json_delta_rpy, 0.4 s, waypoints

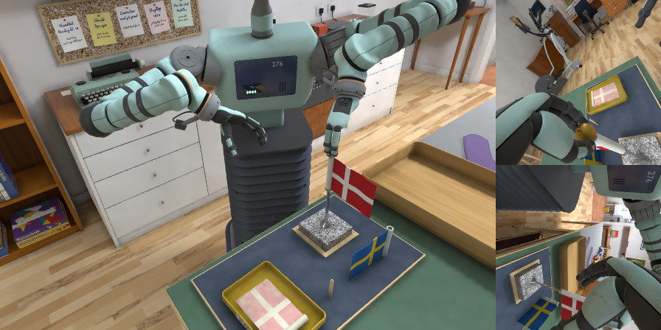R 419 -88 276, 57 39 -72, -61 79 -6, 70, tips 13 -2 105, 17 81 106, 3 81 105. L 472 98 283, 0 0 -100, -87 49 0, 17, tips 13 -24 104, 20 -54 105, 5 -52 105. Base. Camera 1079 -129 689, -82 4 -57, 10 99 -6

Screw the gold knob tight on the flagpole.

{"right": {"position": {"x": 0.1, "y": 0.0, "z": -0.1}, "grip": 0.86, "thumb": {"thumb_x": 0.1, "thumb_y": 0.1, "thumb_z": 0.0}, "index": {"index_x": -0.1, "index_y": -0.2, "index_z": -0.2}, "middle": {"middle_x": 0.0, "middle_y": 0.2, "middle_z": 0.0}}, "left": {"position": {"x": -0.1, "y": -0.8, "z": -1.6}, "rotation": {"roll": -0.1, "pitch": 0.1, "yaw": 1.7}, "grip": 0.25, "thumb": {"thumb_x": -0.3, "thumb_y": 2.1, "thumb_z": 0.1}, "index": {"index_x": 0.4, "index_y": -2.1, "index_z": 0.1}, "middle": {"middle_x": 0.0, "middle_y": -2.2, "middle_z": 0.3}}}
